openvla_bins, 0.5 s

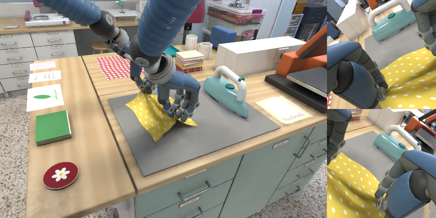R 33 11 771, -6 79 61, 78 -34 53, 0, tips 26 70 194, 37 91 199, 8 88 197, -22 88 194. L -79 -85 898, -2 83 56, -86 28 -44, 0, tips 28 -73 193, 36 -90 199, 7 -86 197, -22 -87 194. Camera 1382, 5 -81 -58

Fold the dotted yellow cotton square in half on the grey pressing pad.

141 88 109 128 128 128 0 128 128 128 128 128 128 128 128 128 128 128 128 141 89 108 128 128 128 0 128 126 128 128 130 128 129 129 128 128 130 128
